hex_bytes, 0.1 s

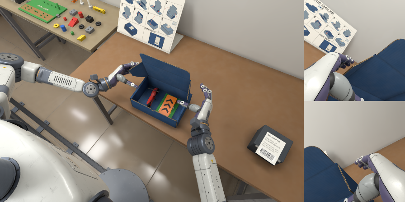R 134 627 392, -45 28 85, 84 -20 51, 96, tips 15 -12 123, 21 106 124, 4 106 126, -12 107 122, -28 104 102. L -96 650 519, 98 18 -10, -13 16 -98, 96, tips 13 12 123, 21 -106 124, 4 -106 125, -12 -107 122, -27 -102 104. Base. Camera 1588, -4 86 50, 100 5 0

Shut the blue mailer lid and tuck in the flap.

7E77EB8687C782881700080080080080080080080080080080080080080080080083680D875800800800000800800800800800800800800800800800800800800800800800800
